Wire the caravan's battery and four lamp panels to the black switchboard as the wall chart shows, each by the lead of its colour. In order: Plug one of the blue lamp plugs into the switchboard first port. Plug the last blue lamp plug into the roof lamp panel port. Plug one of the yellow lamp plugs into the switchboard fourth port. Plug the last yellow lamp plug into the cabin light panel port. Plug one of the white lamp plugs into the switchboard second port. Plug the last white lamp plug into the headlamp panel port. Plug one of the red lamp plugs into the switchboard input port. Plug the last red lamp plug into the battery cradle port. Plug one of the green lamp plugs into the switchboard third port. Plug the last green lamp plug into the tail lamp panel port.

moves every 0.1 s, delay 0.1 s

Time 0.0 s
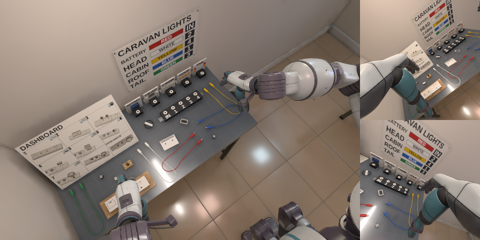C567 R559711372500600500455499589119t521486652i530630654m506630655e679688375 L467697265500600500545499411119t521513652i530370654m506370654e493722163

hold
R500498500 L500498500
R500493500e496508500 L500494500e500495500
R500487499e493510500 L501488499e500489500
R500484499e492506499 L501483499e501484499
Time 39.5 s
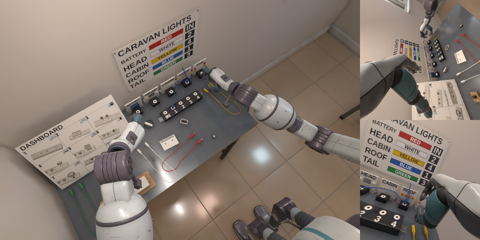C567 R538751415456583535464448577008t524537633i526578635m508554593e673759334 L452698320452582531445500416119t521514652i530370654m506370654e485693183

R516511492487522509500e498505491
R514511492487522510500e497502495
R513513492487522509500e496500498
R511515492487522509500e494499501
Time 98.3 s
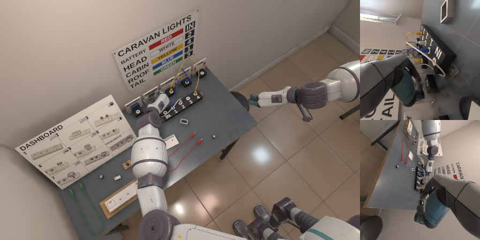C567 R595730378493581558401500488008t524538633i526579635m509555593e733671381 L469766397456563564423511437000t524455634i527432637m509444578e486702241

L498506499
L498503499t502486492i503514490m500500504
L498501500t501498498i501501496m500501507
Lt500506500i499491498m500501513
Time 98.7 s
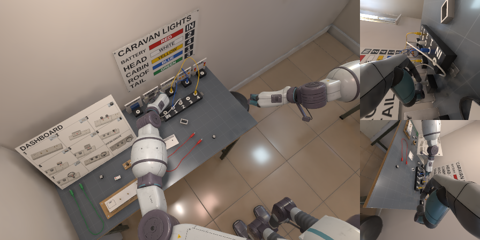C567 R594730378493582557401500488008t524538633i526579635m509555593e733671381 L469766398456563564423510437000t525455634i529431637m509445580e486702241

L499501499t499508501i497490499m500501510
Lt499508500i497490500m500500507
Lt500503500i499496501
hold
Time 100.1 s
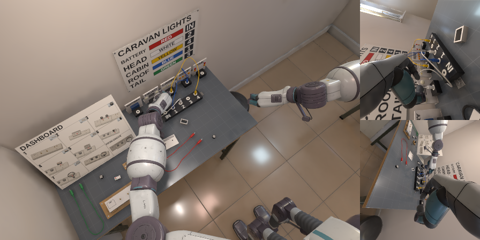C567 R594730378493581558401500488008t524538633i526579635m509555593e733671381 L474755389460574555430514430009t524463634i526421635m509446593e479684235

L514487479489485482500
L516494473490483482500
L518497472491480482500
L520501471492479482500
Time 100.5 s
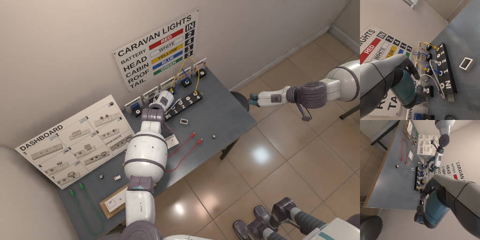C567 R594730379493582557401500488008t524538633i526579635m509555593e733671381 L480750379472590533452517414009t524463634i526421635m509446593e476674231

L520504471494478483500e498500479
L519504471496478483500e499502476
L520504471498478483500e500506474
L519505470499478482500
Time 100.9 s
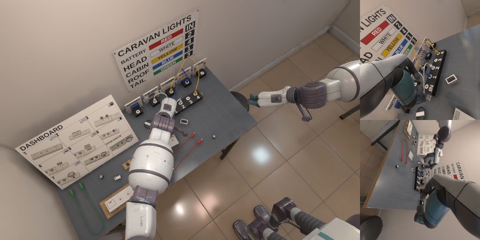C567 R594730378493582557401500488008t524538633i526579635m509555593e733671381 L489751366488598518486516402009t524463634i526421635m509446593e476674221

L519509469500478482500
L520508471502478482500
L521510471503478482500
L520512472504479481500
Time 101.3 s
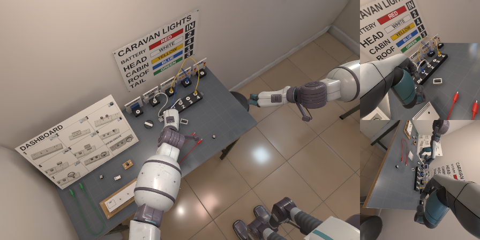C567 R594730378493582557401500488008t524538633i526579635m509555593e733671381 L498753353508598517523515404009t524463634i526421635m509446593e477678208

L519515472505480480500
L519519475506482480500
L518524480507482479500
L513528488506484481500e507515486
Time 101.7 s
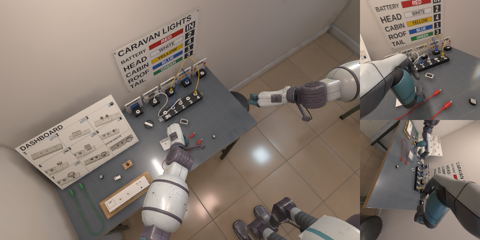C567 R594730378493582557401500488008t524538633i526579635m509555593e733671381 L507759342529591529554510416009t524463634i526421635m509446593e479683195

L509530497505488484500
L505527503503493489500
L504526503501497495500
L502516503
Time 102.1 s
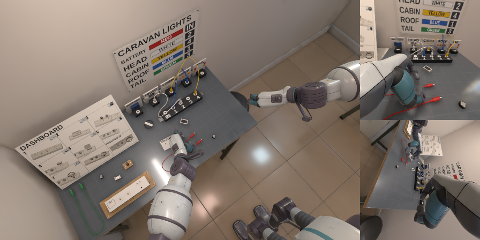C567 R594730378493582557401500488008t524538633i526579635m509555593e733671381 L512770339543580542570500428009t524463634i526421635m509446593e482691192

L502507501
L500501500
hold
hold
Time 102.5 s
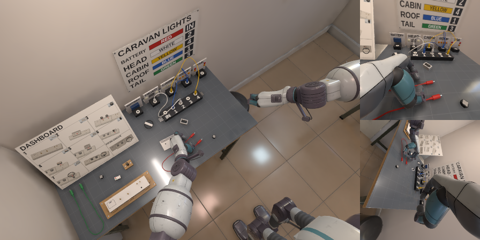C567 R594730378493582557401500488008t524538633i526579635m509555593e733671381 L513774340543580542570500429009t524463634i526421635m509446593e483694192

L503501505
L508503512500499500500
L511505514
L511508513
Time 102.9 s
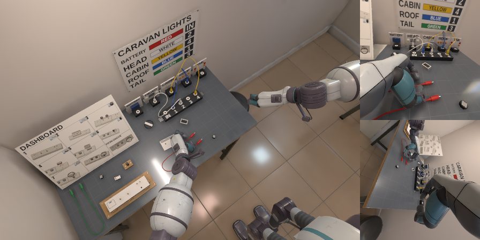C567 R594730378493582557401500488008t524538633i526579635m509555593e733671381 L514775342543580542570500429009t524463634i526421635m509446593e483696195

L507508509
L504509504
L501507500
hold
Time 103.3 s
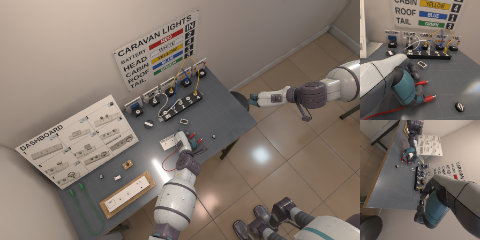C567 R594730378493582557401500488008t524538633i526579635m509555593e733671381 L517778346543580542571500429009t525463633i526421635m509446593e484700198

hold
L501504501500499501500t498500500
hold
hold
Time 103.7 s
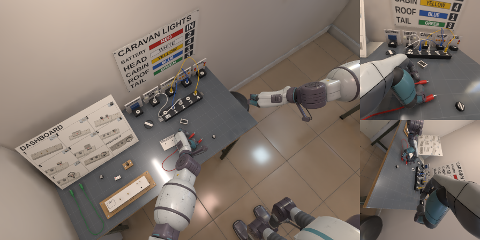C567 R594730378493582557401500488008t524538633i526579635m509555593e733671381 L517778346543580542571499429008t525462633i526421635m509446593e484700199

Lt498500500
Lt499497500i501504500
Lt499496500i501505500
Li500505500
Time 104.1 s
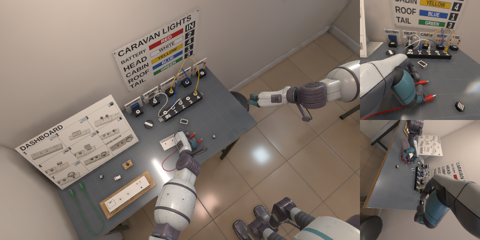C567 R594730378493582557401500488008t524538633i526579635m509555593e733671381 L518778346543580542571499429006t525461633i527423635m509446593e484700199

L500504501t499497500i500505500
L500504501t499497500i501505500
Li501505500
Lt499497500i501505500
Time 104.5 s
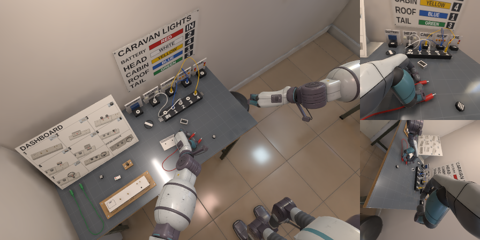C567 R594730378493582557401500488008t524538633i526579635m509555593e733671381 L518779346542580542571500430000t525458633i527429635m509446593e484701199

Lt499501501i500501500
Lt499498499i500502498m500500498
Lm500500496
Lt499496499i500503498
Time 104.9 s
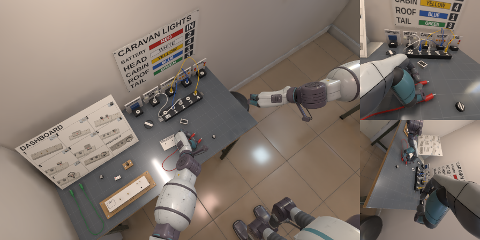C567 R594730378493582557401500488008t524538633i526579635m509555593e733671381 L518779346542580542571500430000t526458632i527431635m509446592e484701198

Lm500500496
Lm500500496
Lt499495499i500504499m500500496
Li501504499m500500496
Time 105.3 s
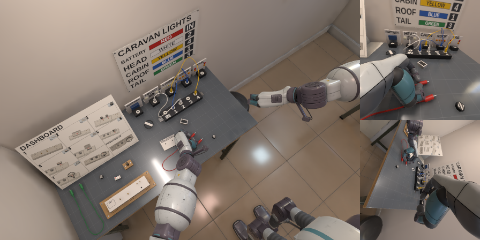C567 R594730378493582557401500488008t524538633i526579635m509555593e733671381 L518779346542580542571500430000t525457632i527432635m509446586e484701198

L500497501t500494498i501505498
L500486500500501501500t500493498m500499498e496489500
L499475502501506505500t500492497i501507497m500499498
L498469503502512512500m500499497
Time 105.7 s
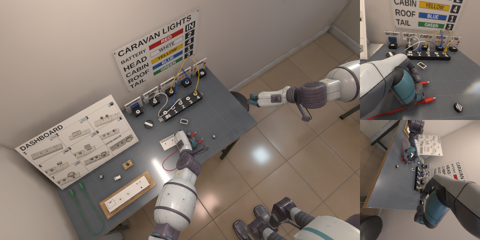C567 R594730379493582557401500488008t524538633i526579635m509555593e733671381 L518775346541581542570501429000t525457633i528432635m509445583e484699198

L498469507503517516500t501494497i501506497m500500497
L497467512504519518500t501496498i501504497
L495468516504519520500t501495498i501505497
L494470518504519520500t501496498i501504498m500499499
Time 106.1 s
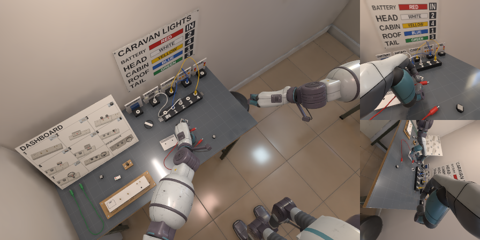C567 R594730378493581558401500488008t524538633i526579635m509555593e733671381 L516761350530588538548520414000t524457633i527432636m509445580e481691200

L492471519503519520500e491473517
L488471518503519521500t501495498i501505498
L483473518504519521500t501494497i501506497
L479478516504518520500t501493497
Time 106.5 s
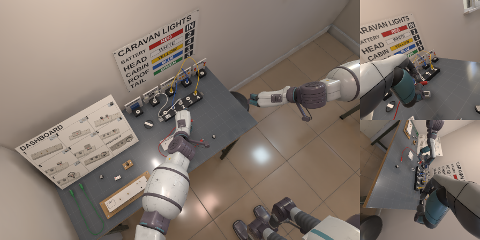C567 R594730378493582557401500488008t524538633i526579635m509555593e733671381 L511749358512592537513535407000t524457633i528432636m509444579e477680206

L476482513503517519500t501492496i501507496
L476487509503515518500t501491496i501508496
L477491507503514517500t502490495i502509495
L478494505502513516500
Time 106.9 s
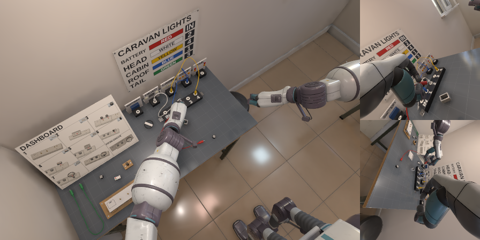C567 R594730378493582557401500488008t524538633i526579635m509555593e733671381 L500742363495591541480539410000t524457633i527432636m509444579e475668212

L478495505502512515500
L479497505502511514500t501491496i501508496
L477498507502512516500t501494497i500505497m500500499
L473500509502513518500t501493497i501506497
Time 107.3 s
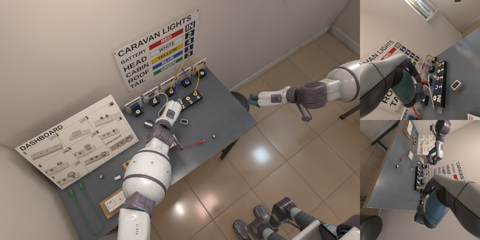C567 R594730378493582558401500488008t524538633i526579635m509555593e733671381 L490740366483587547456536418000t524457633i527432636m509444579e474653218

L480506513502515520500t501492496i501507496
L492515519502516521500t501493497i501506497
L501523521502516522500t501492496i501507496
L504529518502516523500t502491496
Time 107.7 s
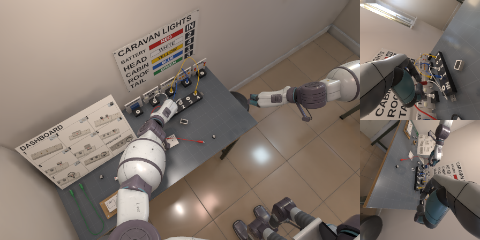C567 R594730378493582557401500488008t524538633i526579635m509555593e733671381 L483744373470577556430522433000t524457633i527432636m509444578e476642231

L504529513502515521500t502490495i502508495
L501527509502513517500
L498524506502508511500
L498523504501503505500
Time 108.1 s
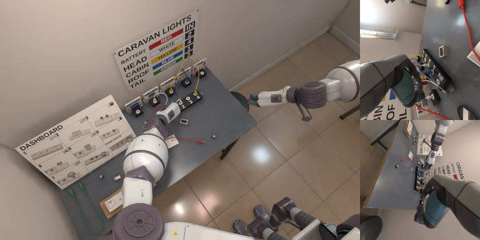C567 R594730378493582557401500488008t524538633i526579635m509555593e733671381 L483755379463566566414502449000t525457633i528432636m509444578e477650240

L498517503t501491497i501508496
Lt500494498i500506497
L500501500t500495498i500505498
hold
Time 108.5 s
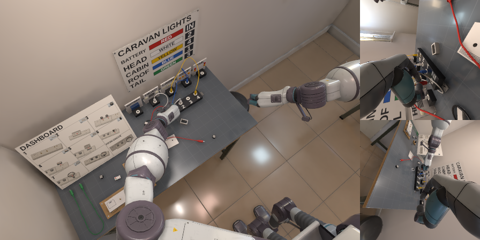C567 R594730378493582557401500488008t524538633i526579635m509555593e733671381 L483761380462564567413500451000t524457634i527432636m509444578e477656242

Lm500500501
hold
L501501500t501492496i502508496m500501501
L502503501499500501500t501490495i502510495
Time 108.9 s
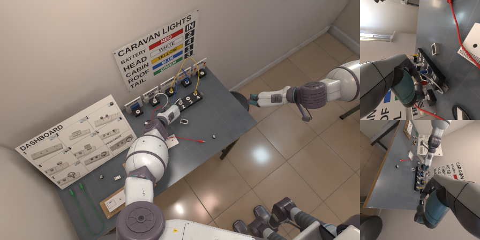C567 R594730378493582557401500488008t524538633i526579635m509555593e733671381 L483761380462564566413500450000t524457634i527432636m509444579e477656242

L502503501
Lt501489495
L500500500i502510494
hold
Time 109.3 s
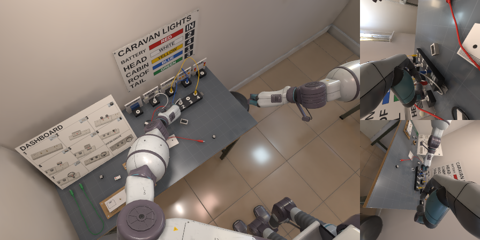C567 R594730378493582557401500488008t524538633i526579635m509555593e733671381 L484762380461564566413499450000t524457634i527432636m509445579e477656242

hold
hold
L500500500500500498500
L500502500e501497505
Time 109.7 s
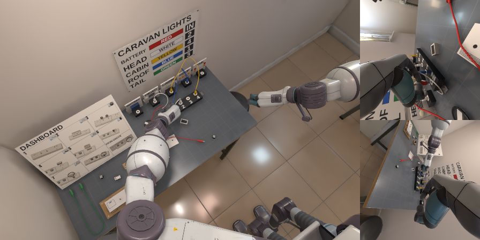C567 R594730378493582557401500488008t524538633i526579635m509555593e733671381 L484762380462565566413499450000t524457634i528432636m509445579e477656242

L500505501e501501504
L501507501
L501507500
L500505500
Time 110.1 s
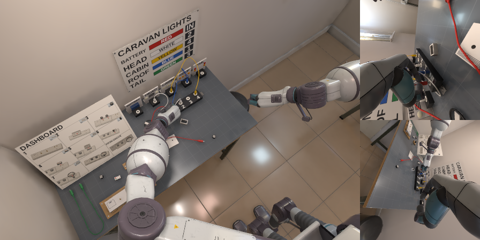C567 R594730378493582557401500488008t524538633i526579635m509555593e733671381 L484764380463565566413500450000t524457634i528432636m509445579e477657244

L500505499
L500505499t502487494i502512493
Lt502485493i502514492
Lt503483491i503516490
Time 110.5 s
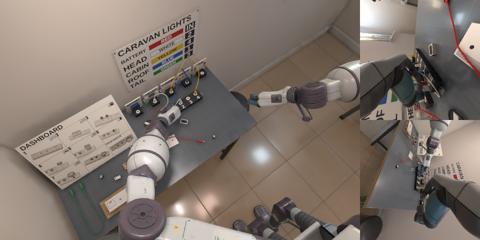C567 R594730378493582557401500488008t524538633i526579635m509555593e733671381 L484764380463565566413500450000t523456634i529432636m509445579e477658244

Lt503481490i502518489
Lt504479488i502520486
Li505521486
Lt505478488
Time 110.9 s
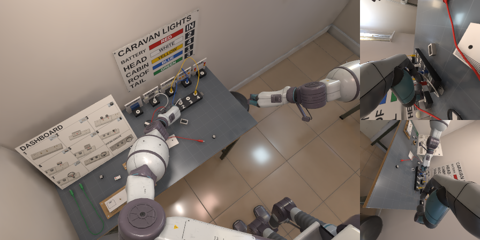C567 R594730378493582557401500488008t524538633i526579635m509555593e733671381 L484765380463565566413500450000t522456634i527432637m509445579e477658244

hold
L499503500
L499506500
L498508500
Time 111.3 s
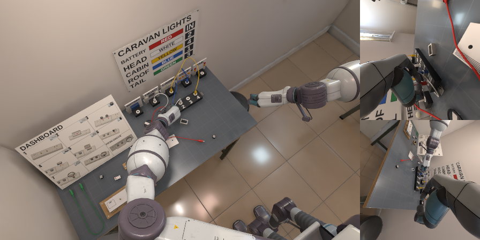C567 R594730378493582557401500488008t524538633i526579635m509555593e733671381 L484765380463565566413500450000t522456634i527432637m509445579e477658244

L498509500
L498510499
L498510499
L497510499
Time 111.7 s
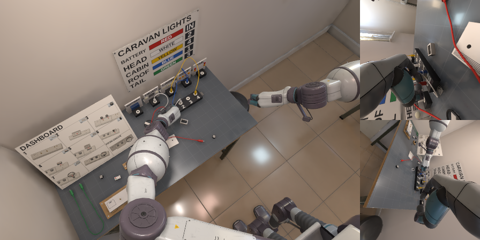C567 R595730378493582557401500488008t524538633i526579635m509555593e733671381 L484766380463565566413500450000t522456634i527432637m509445579e477659244

L497507499
L496508500
L497508501
hold
